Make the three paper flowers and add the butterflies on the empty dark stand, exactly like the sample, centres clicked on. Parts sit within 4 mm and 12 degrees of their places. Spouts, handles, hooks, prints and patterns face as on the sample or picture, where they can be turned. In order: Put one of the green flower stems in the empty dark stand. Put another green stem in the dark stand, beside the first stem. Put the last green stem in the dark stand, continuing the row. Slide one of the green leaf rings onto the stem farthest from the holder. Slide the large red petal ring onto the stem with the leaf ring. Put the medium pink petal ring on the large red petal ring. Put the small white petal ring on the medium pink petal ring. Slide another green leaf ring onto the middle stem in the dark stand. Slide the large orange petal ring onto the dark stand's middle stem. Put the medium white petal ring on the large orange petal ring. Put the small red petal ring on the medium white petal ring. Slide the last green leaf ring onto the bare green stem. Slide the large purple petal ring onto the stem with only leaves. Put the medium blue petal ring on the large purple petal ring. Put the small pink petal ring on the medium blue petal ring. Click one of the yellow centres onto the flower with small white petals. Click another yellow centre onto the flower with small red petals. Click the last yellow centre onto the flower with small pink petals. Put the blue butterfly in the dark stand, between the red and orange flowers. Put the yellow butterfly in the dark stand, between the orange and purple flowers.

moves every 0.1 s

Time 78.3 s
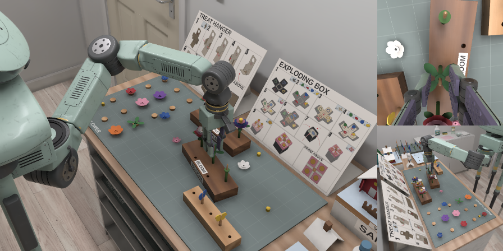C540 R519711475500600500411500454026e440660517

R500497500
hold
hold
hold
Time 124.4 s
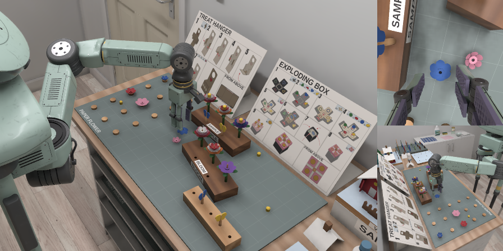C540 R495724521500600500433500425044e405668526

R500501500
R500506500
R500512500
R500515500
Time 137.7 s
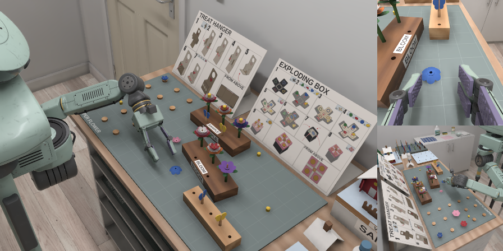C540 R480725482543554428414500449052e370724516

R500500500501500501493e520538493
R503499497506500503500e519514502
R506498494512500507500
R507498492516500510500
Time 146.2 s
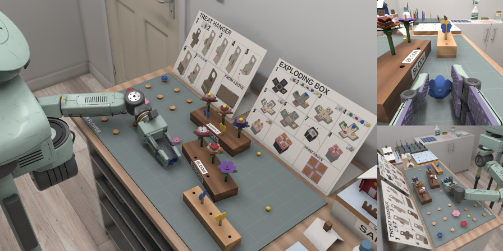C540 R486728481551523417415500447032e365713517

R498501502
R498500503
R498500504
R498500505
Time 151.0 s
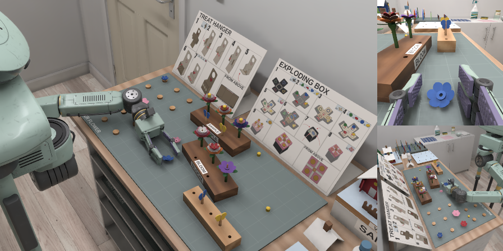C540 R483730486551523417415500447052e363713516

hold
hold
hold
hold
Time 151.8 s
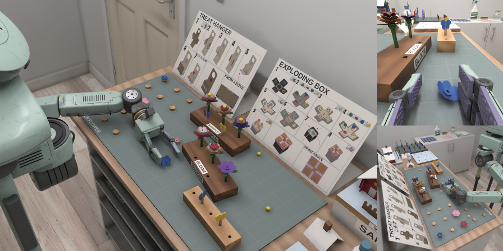C540 R483730486551523417415500447052e363713516

hold
hold
hold
hold
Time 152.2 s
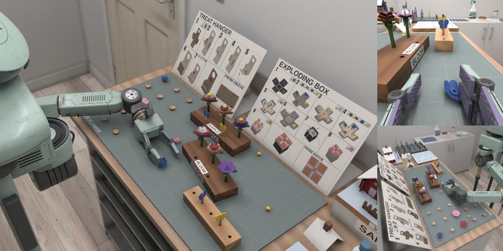C540 R482730485550523417414499448054e363713516

R504500502500499499500
hold
hold
hold
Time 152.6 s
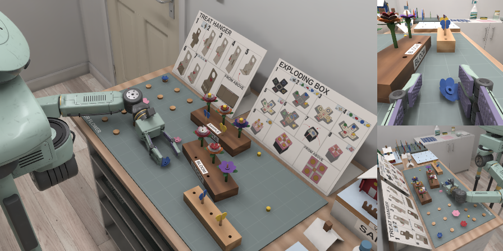C540 R483730486551523417415500448052e364713516

hold
hold
hold
hold
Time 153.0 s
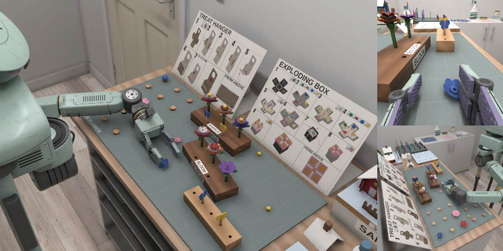C540 R482730486550523417415500448054e364713516

hold
hold
hold
hold
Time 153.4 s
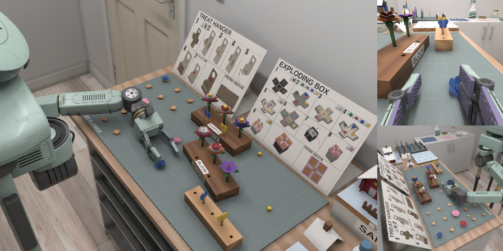C540 R482730487550523417414500448052e363713516

hold
hold
hold
hold
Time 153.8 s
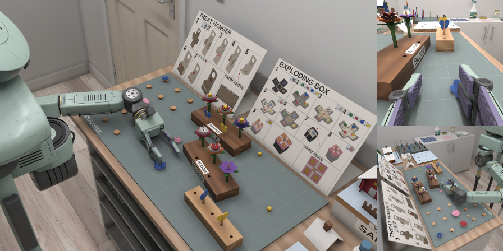C540 R483730486550523417414500448052e364713516

hold
hold
hold
hold
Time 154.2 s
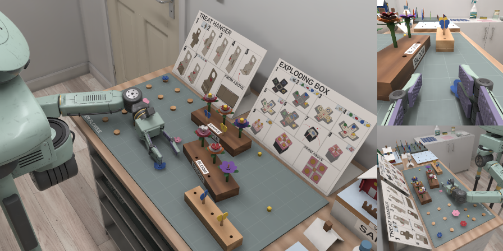C540 R483730486551523417415500448052e364713516

hold
hold
hold
hold
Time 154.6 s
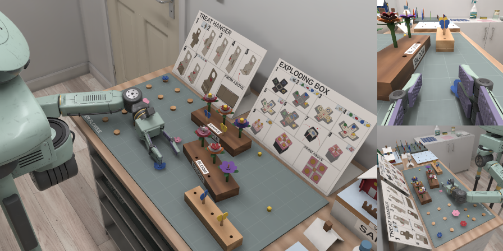C540 R483730486551523417415500448052e364713516

hold
hold
hold
hold
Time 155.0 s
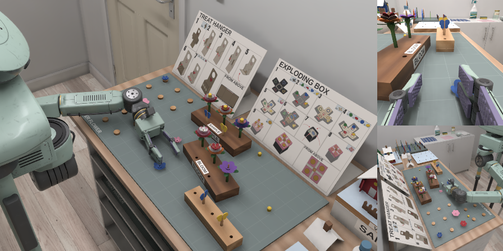C540 R483730486551523417415500448052e364713516

hold
hold
hold
hold
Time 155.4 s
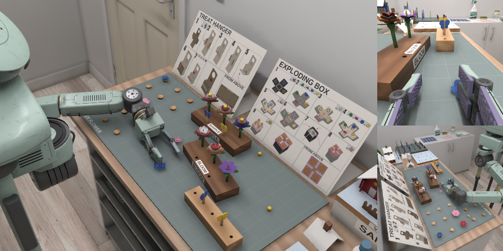C540 R483730486551523417415500448052e364713516

hold
hold
hold
hold
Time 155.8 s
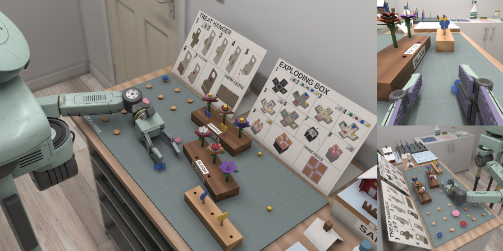C540 R483730486551523417415500448052e364713516

hold
hold
hold
hold
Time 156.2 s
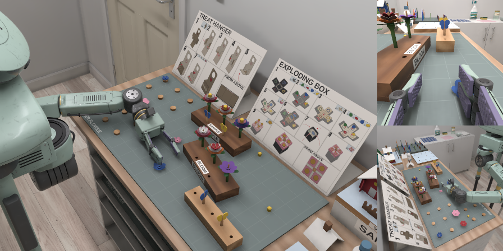C540 R483730486551523417415500448052e364713516

hold
hold
hold
hold
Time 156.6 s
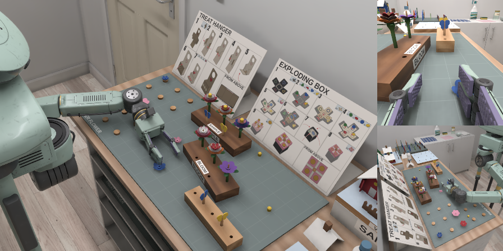C540 R483730486551523417415500448052e364713516

hold
hold
hold
hold
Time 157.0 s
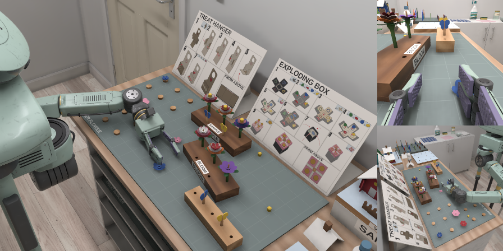C540 R483730486551523417415500448052e364713516

hold
hold
hold
hold
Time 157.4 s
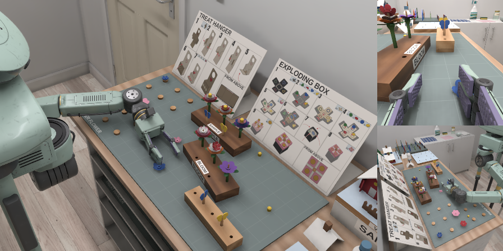C540 R483730486551523417415500448052e364713516

hold
hold
hold
hold
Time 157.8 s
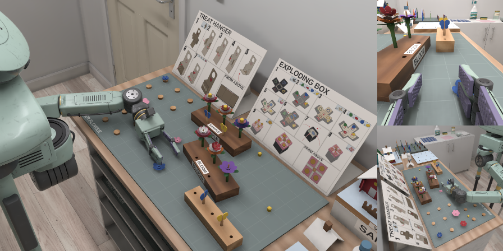C540 R483730486551523417415500448052e364713516

hold
hold
hold
hold
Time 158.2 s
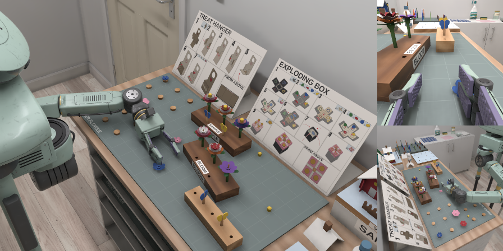C540 R483730486551523417415500448052e364713516

hold
hold
hold
hold
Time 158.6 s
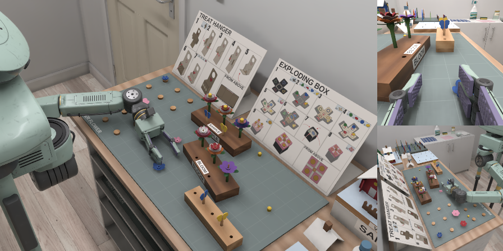C540 R483730486551523417415500448052e364713516

hold
hold
hold
hold
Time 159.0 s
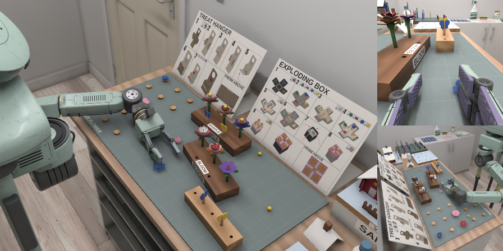C540 R483730486551523417415500448052e364713516

R500494500
R500488500501500500500
R500488499506500503500
R500491499512500507500
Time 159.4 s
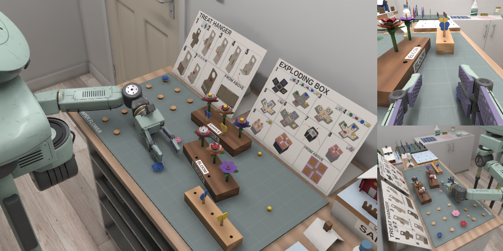C540 R483726486550529418415500448052e364710517

R499494498515500509500
R498494498516500510500
R498495497516500510500e504450502
R498496497516500510500e506449500
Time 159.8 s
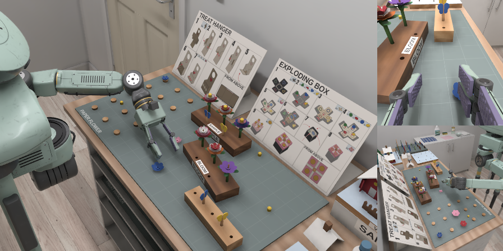C540 R482724485544554428415500448052e365690519

R497497496516500509500e507452497
R496498495515500509500e509455495
R496499495516500510500
R497499495516500510500e512461494
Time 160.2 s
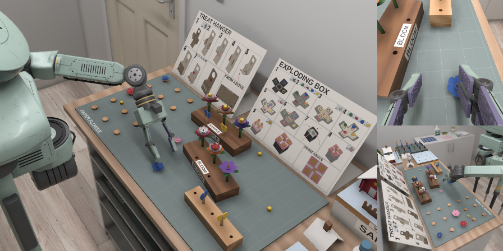C540 R481723483535574443415500448052e369671517

R496499495516500510500e512471496
R496500495514500509500e512480498
R498500497509500505500e508501504
R500500498504500502500e503524511
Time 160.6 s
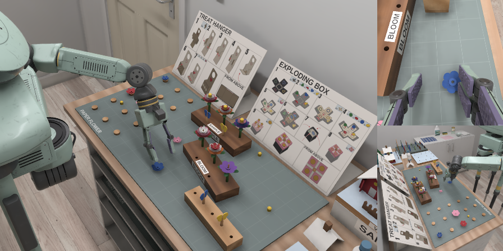C540 R480723481527586456415500448052e373663516

Re501537514
R500500500e503539513
Re504541512
Re506539510
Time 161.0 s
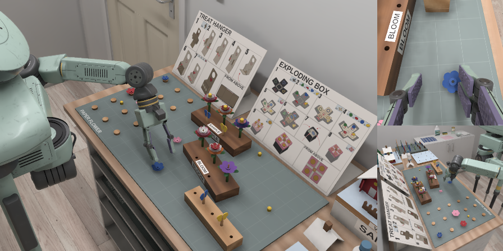C540 R480723481527586456415500448052e374679522

Re508541509
Re511539507
R500500499502500501495e513532507
R498500497508500505500e515502506
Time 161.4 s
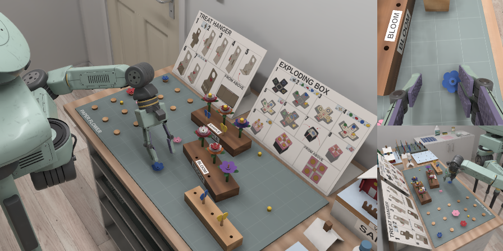C540 R480722481526587458415500448050e378695525

R497501496513500508500
R496502494516500510500
R496501495516500510500
R495501495516500510500
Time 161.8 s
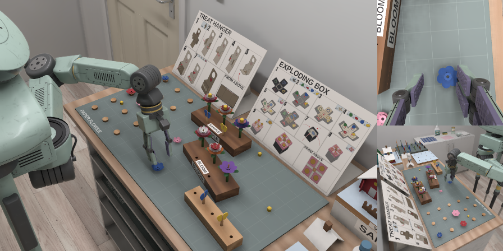C540 R478723479513597479415500448047e387681526

R496501495516500510500
R496501495516500509500
R497501495514500508500
R498501497
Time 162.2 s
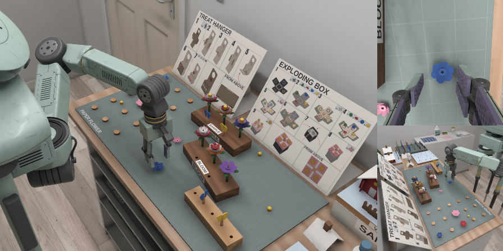C540 R477724477501600500415500448047e398666525

R499500499502500502500
hold
R500500500
R501501500500502500500
